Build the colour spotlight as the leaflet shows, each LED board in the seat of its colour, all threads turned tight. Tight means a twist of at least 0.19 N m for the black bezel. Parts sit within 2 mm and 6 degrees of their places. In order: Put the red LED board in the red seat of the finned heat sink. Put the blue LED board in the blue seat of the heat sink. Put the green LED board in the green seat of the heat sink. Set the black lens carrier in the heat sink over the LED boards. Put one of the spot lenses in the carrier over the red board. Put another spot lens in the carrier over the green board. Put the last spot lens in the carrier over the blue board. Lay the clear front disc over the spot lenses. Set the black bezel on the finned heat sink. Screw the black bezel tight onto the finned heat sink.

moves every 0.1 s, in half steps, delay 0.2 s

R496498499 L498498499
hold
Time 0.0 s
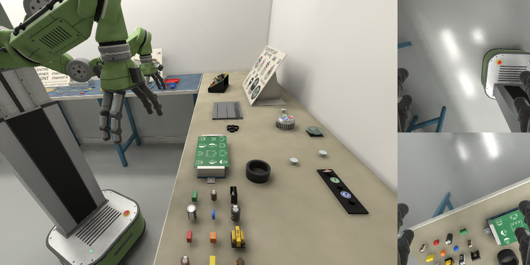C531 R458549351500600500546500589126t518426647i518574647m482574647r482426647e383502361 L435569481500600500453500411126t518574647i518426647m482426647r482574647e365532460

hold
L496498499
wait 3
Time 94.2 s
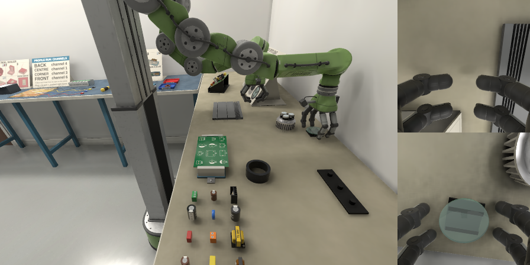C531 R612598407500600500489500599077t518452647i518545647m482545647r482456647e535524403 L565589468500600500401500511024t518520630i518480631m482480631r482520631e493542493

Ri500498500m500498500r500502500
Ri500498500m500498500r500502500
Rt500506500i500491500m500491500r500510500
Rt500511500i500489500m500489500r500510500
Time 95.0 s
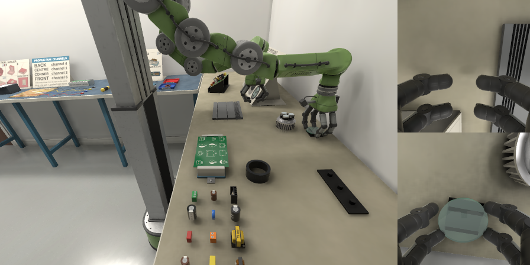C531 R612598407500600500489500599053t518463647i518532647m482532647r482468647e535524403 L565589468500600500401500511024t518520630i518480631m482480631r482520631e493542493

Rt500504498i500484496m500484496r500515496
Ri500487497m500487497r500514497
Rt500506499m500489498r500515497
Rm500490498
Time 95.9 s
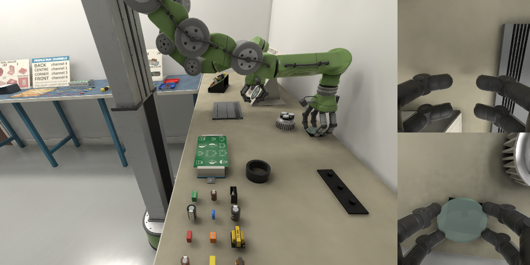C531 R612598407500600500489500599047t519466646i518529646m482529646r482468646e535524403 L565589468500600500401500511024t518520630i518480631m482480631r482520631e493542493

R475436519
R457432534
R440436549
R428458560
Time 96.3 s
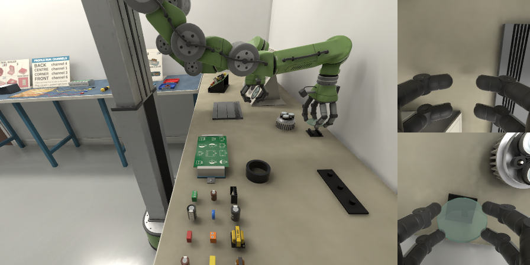C531 R610589408500600500489500599047t519466646i518529646m482529646r482468646e532525404 L565589468500600500401500511024t518520630i518480631m482480631r482520631e493542493

R424482564
R434496554e455514520 Le503502499
R451498539
R474498521
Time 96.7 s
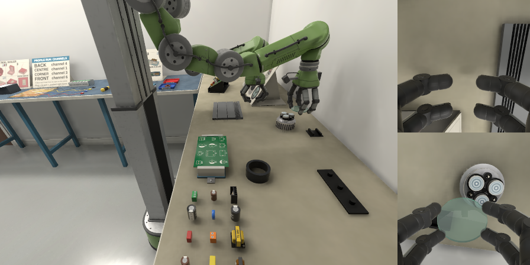C531 R598579418501600500489500599047t519466646i518529646m482529646r482468646e520530408 L565589468500600500401500511024t518520630i518480631m482480631r482520631e493542493

hold
hold
hold
R497516501
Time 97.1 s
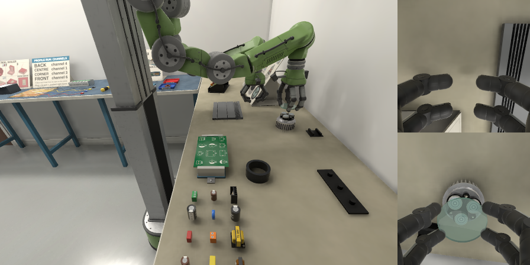C531 R590578426500600500489500599047t519466646i518529646m482529646r482468646e515531410 L565589468500600500401500511024t518520630i518480631m482480631r482520631e493542492

R497528501
R497530501
R499524502500500500500
R499520502
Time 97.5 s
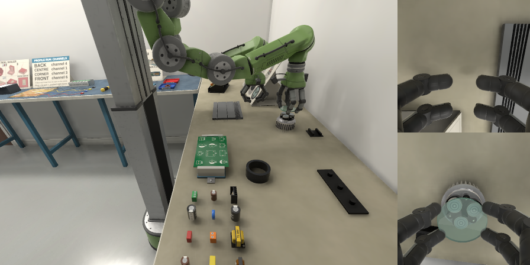C531 R590582426500600500489500599047t519466646i518529646m482529646r482468646e515533410 L565589468500600500401500511024t518520630i518480631m482480631r482520631e493542492

R499516502
R498508499
hold
hold
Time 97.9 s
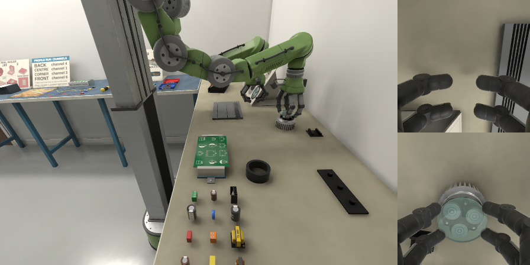C531 R590586426499600500489500599047t519466646i518529646m482529646r482468646e515534410 L565589468500600500401500511024t518520630i518480631m482480631r482520631e493542492

hold
hold
Rt500503500i500494499m500495499r500508499
Rt500501500i500499500m500499500r500501500
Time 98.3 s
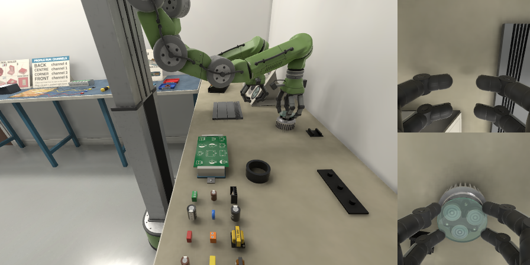C531 R590587426500600500489500599047t519466646i518529646m482529646r482468646e515535410 L565589468500600500401500511024t518520630i518480631m482480631r482520631e493542492

Rt500499500i500501500m500501500r500499500
Rt500498500i500502500m500502500r500499500
Rt500497500i500502500m500502500r500498500
Rt500497500i500503500m500503500r500498500
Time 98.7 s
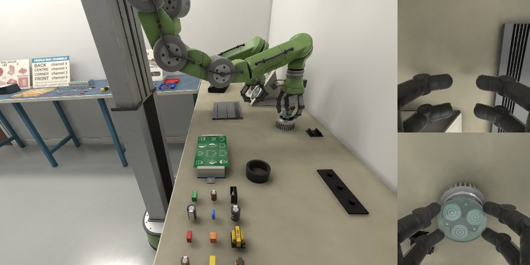C531 R590587426500600500489500599049t519466646i518531646m482530646r482467647e515535410 L565589468500600500401500511024t518520630i518480631m482480631r482520631e493542492

Rt500496500i500508500m500508500r500494500
Rt500498500i500507500m500507500r500495500
Ri500505500
Rr500499500
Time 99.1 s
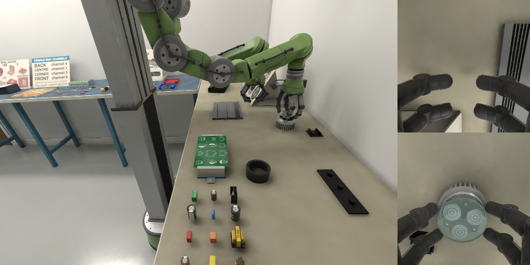C531 R590587426500600500489500599055t519463646i518533646m482532646r482465647e515535410 L565589468500600500401500511024t518520630i518480631m482480631r482520631e493542492

hold
hold
R495480497t500494500i500506500m500506500r500495500
R489464488t500490500i500510500m500511500r500490500
R473468462m500510500
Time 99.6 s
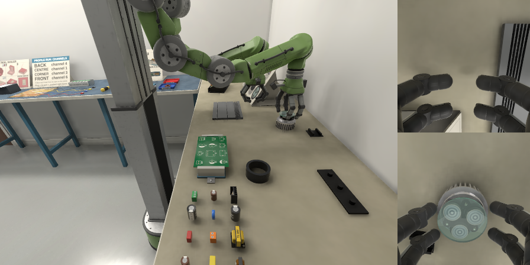C531 R590587426500600500489500599062t519461646i518539646m482538646r482461647e515535410 L565589468500600500401500511024t518520630i518480631m482480631r482520631e493542492

R454482437
R442492419
R437498408
R435502404
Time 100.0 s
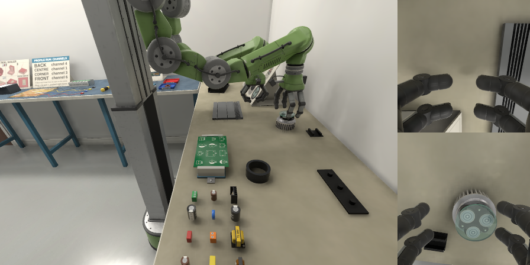C531 R585581419500600500489500599080t519452646i518548646m482548647r482452647e510535407 L565589468500600500401500511024t518520630i518480631m482480631r482520631e493542492

R434502406
R435504407
R435504407
R434504406
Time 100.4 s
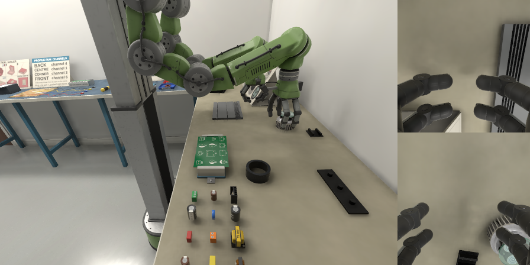C531 R571581399500600501489499599081t519451646i518548646m482549646r482451647e497538400 L565589468500600500401500511024t518520630i518480631m482480631r482520631e493542492

R434504406
R435504404
R435504404
R437504408
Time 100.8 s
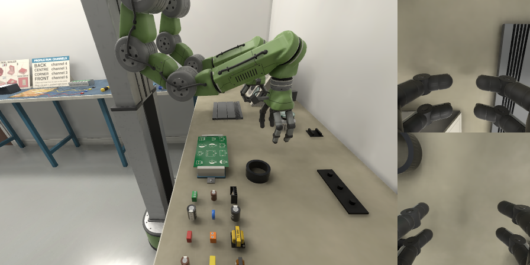C531 R558582379500600501489499599081t519451646i518548646m482549646r482451647e485539396 L565589468500600500401500511024t518520630i518480631m482480631r482520631e493542492

R440504415
R451502430e483490496 Le500502500
R462502450
R479502474
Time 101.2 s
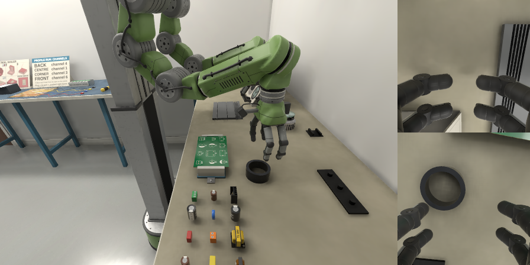C531 R546582362500600501489499599081t519451646i518548646m482549646r482451647e478539394 L565589468500600500401500511024t518520630i518480631m482480631r482520631e493542492

R491500492
R498498499
hold
hold
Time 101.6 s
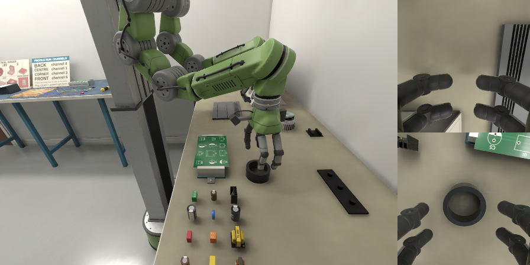C531 R540583353500600500489500599081t519451646i518548646m482549646r482451647e477538394 L565589468500600500401500511024t518520630i518480631m482480631r482520631e493543492

hold
R499518502
R498536503
R498540503
R498532503499500497500
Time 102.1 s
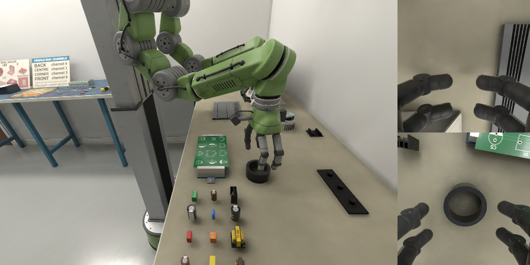C531 R540584353500600500489500599081t519451646i518548646m482549646r482451647e477538394 L565589468500600500401500511024t518520630i518480631m482480631r482520631e493543492

R499526502
R499524502
R499524502
R497522501
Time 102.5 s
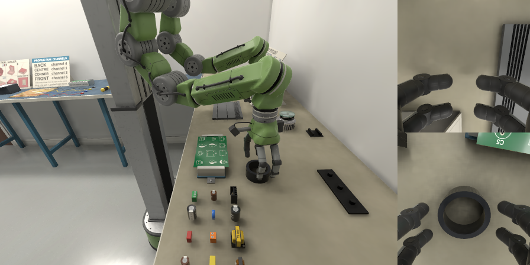C531 R540592353500600500489500599081t519451646i518548646m482549646r482451647e476542395 L565589468500600500401500511024t518520630i518480631m482480631r482520631e493543492

R497512501
hold
R499498502
hold
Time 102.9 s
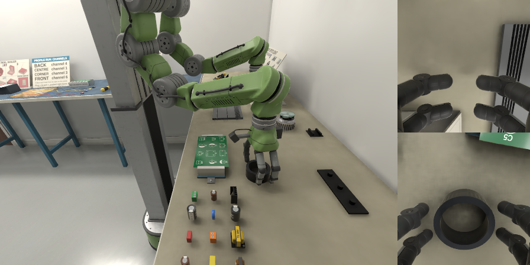C531 R540596353500600500489500599081t519451646i518548646m482549646r482451647e475544395 L565589468500600500401500511024t518520630i518480631m482480631r482520631e493543492

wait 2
Rt500507500i500494500m500494500r500505500
Rt500513500i500488500m500488500r500511500
Rt500513500i500488500m500488500r500512500
Rt500511500i500488500m500488500r500512500
Rt500501500i500497500m500497500r500503500
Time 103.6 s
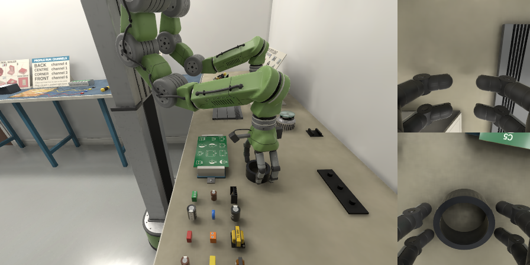C531 R540596353501600500489500599071t519457646i518544646m482545646r482455647e475544395 L565589468500600500401500511024t518520630i518480631m482480631r482520631e493543492

Rt500510498i500483497m500485497r500514497
Rt500520495i500470492m500471493r500527493
Rt500526493i500463488m500464489r500535489
Rm500467490
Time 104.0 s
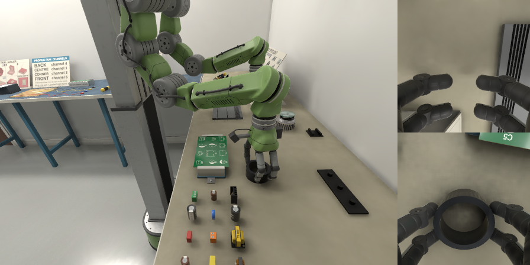C531 R540596353501600500489500599060t519463647i518538647m482537646r482463647e475544395 L565589468500600500401500511024t518520630i518480631m482480631r482520631e493543492

Rr500533490
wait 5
R498498503
hold
hold
hold
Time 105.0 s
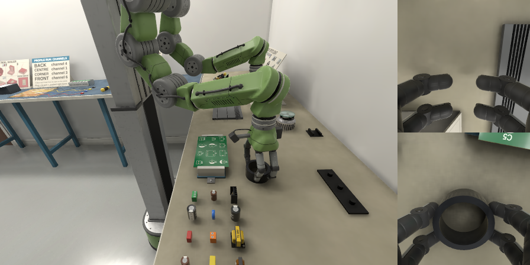C531 R540596354501600500489500599057t519464646i518537646m482535646r482465646e475544395 L565589468500600500401500511024t518520630i518480631m482480631r482520631e493543492

R501480503500498500500
R503462507500492500500
R512464521500474500500
R521474536499454502500
R531480550499436502500
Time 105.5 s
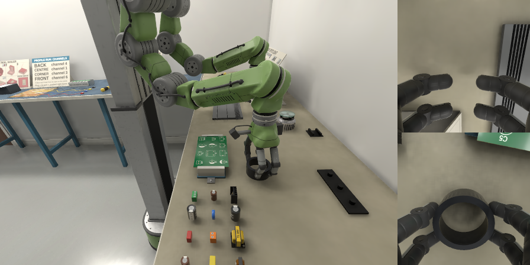C531 R540594354501600500488500599057t519464646i518537646m482535646r482465646e476542395 L565589468500600500401500511024t518520630i518480631m482480631r482520631e493543492

R538482558500426500500
R540482562503422499500
R540482562503420499500
R539482560500420500500
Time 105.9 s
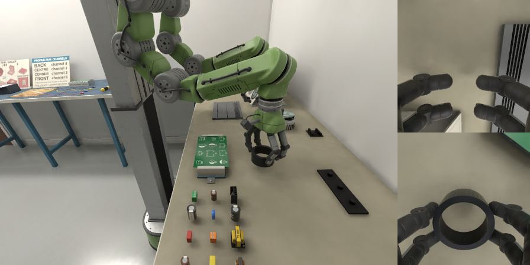C531 R547588364500600499446501584057t519464646i518537646m482535646r482465646e478539395 L565589468500600500401500511024t518520630i518480631m482480631r482520631e493543492

R539482560500422500500
R540482562501422498500
R540482562501422498500
R539482560501422498500
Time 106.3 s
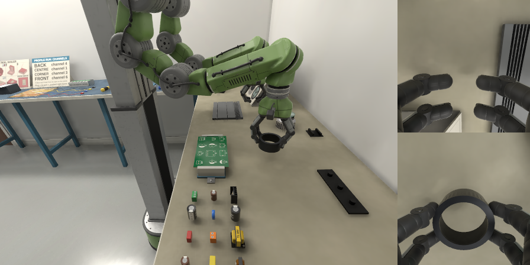C531 R556585377499600499408500540057t519464646i518536646m482535646r482465646e483536396 L565589468500600500401500511024t518520630i518480631m482480631r482520631e493543492

R539482560501422498500
R540482559500422500500
R540480559500420500500
R539480560501420498500
